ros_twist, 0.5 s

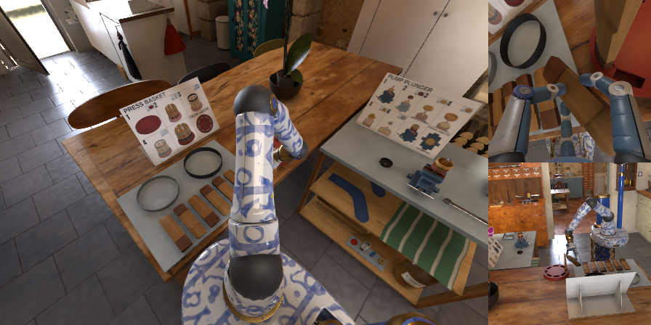R 390 -376 870, 64 9 -76, -60 -55 -58, 34, tips 0 -15 141, 30 9 145, -29 8 145. Base. Camera -5 96 1586, 46 -46 -76, -70 -71 0

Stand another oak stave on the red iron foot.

twist: {linear: {x: -0.047, y: -0.040, z: 0.038}, angular: {x: -0.81, y: 0.10, z: 1.06}}
gripper: {position: 0.019}
thumb: {thumb_x: 0.000, thumb_y: 0.000, thumb_z: 0.000}
index: {index_x: -0.002, index_y: -0.002, index_z: 0.000}
middle: {middle_x: 0.002, middle_y: 0.000, middle_z: 0.000}
cmd_vel: {linear: {x: 0.000, y: 0.000}, angular: {z: 0.000}}
